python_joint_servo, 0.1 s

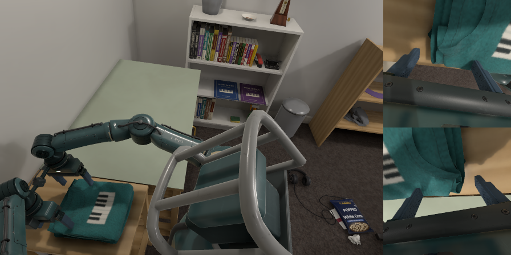R joints 95 11 -106 46 108 -94 -69, 579 -133 75, -19 -4 -98, 96 20 -19, 100. L joints 92 2 -97 46 105 -93 -34, 551 20 73, -19 -4 -98, -96 -20 19, 100. Torso joints 229. Base. Camera 115 175 826, 12 -70 -71, -96 -26 9
right.servo_j([1.666, 0.197, -1.842, 0.795, 1.888, -1.639, -1.204])
right.gripper.move(0.100)
left.servo_j([1.605, 0.036, -1.685, 0.806, 1.833, -1.627, -0.602])
left.gripper.move(0.100)
torso.move(0.229)
base.move(0.000, 0.000, 0.000)

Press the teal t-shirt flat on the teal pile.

right.servo_j([1.669, 0.202, -1.841, 0.808, 1.878, -1.610, -1.197])
left.servo_j([1.610, 0.037, -1.694, 0.815, 1.809, -1.609, -0.595])
